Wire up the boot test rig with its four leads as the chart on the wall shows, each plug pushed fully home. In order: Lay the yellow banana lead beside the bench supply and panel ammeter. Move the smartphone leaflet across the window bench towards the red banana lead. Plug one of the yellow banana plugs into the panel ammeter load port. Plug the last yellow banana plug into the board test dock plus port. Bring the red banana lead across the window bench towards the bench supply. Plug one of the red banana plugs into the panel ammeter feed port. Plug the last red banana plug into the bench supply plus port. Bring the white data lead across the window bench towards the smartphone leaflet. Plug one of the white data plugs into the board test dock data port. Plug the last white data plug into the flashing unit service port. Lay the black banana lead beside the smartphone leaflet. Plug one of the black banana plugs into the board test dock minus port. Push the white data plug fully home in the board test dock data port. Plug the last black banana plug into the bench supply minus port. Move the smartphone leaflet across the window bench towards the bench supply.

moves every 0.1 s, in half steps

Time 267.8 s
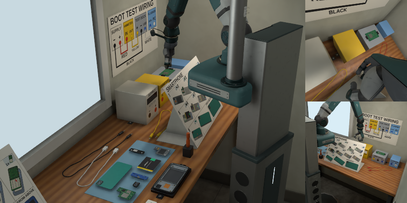C527 R512670684491583446504555583014t517526606i517567607m507544574e548539645

R497412476510424498500i500501500
R499428468510426498500i500501500
R503446461511426497500
R508460455511426497500t500499500i500501500
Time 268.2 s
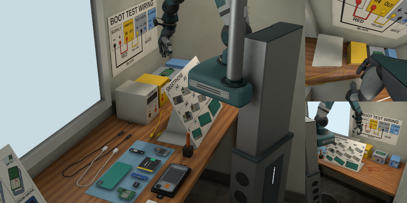C527 R514655678519587455460548578016t517525607i517568608m507544574e554531632

R513474450511426497500
R516486443512426495500i499501500
R521496439512426495500
R522500441512432495500
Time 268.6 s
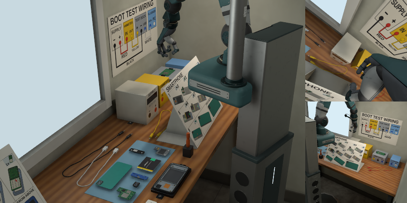C527 R517651669538589476430545555017t517524607i517569608m507544574e560526622

R515502463508456497500
hold
hold
hold
